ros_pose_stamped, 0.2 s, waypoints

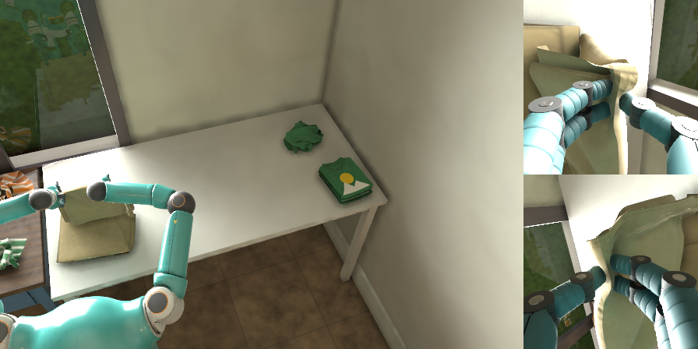R 653 -44 225, 68 1 -73, -73 0 -68, 0, tips 0 -11 144, 12 6 145, -12 6 146. L 648 144 222, 68 2 -74, 74 0 68, 2, tips 0 14 144, 12 -5 145, -12 -6 145. Base. Camera -537 -367 1608, 63 -16 -76, -20 -98 4
right_pose: {position: {x: 0.6526, y: -0.0443, z: 0.2253}, orientation: {x: -0.660, y: 0.657, z: -0.257, w: 0.260}}
right_gripper: {position: 0.0005}
right_thumb: {thumb_x: 0.0000, thumb_y: -0.0114, thumb_z: 0.1443}
right_index: {index_x: 0.0115, index_y: 0.0061, index_z: 0.1446}
right_middle: {middle_x: -0.0115, middle_y: 0.0063, middle_z: 0.1461}
left_pose: {position: {x: 0.6481, y: 0.1443, z: 0.2218}, orientation: {x: 0.656, y: 0.662, z: 0.261, w: 0.252}}
left_gripper: {position: 0.0022}
left_thumb: {thumb_x: 0.0000, thumb_y: 0.0139, thumb_z: 0.1439}
left_index: {index_x: 0.0115, index_y: -0.0049, index_z: 0.1454}
left_middle: {middle_x: -0.0115, middle_y: -0.0058, middle_z: 0.1446}
base: {forward: 0.0000, left: 0.0000, turn_left: 0.000}

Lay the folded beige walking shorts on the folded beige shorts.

right_pose: {position: {x: 0.6317, y: -0.0454, z: 0.2035}, orientation: {x: -0.658, y: 0.654, z: -0.263, w: 0.265}}
right_gripper: {position: 0.0000}
right_thumb: {thumb_x: 0.0000, thumb_y: 0.0143, thumb_z: 0.1292}
right_index: {index_x: 0.0115, index_y: -0.0112, index_z: 0.1358}
right_middle: {middle_x: -0.0115, middle_y: -0.0150, middle_z: 0.1346}
left_pose: {position: {x: 0.6262, y: 0.1442, z: 0.2000}, orientation: {x: 0.653, y: 0.660, z: 0.267, w: 0.258}}
left_gripper: {position: 0.0000}
left_thumb: {thumb_x: 0.0000, thumb_y: -0.0104, thumb_z: 0.1311}
left_index: {index_x: 0.0115, index_y: 0.0146, index_z: 0.1347}
left_middle: {middle_x: -0.0115, middle_y: 0.0112, middle_z: 0.1359}
base: {forward: 0.0000, left: -0.0001, turn_left: 0.000}
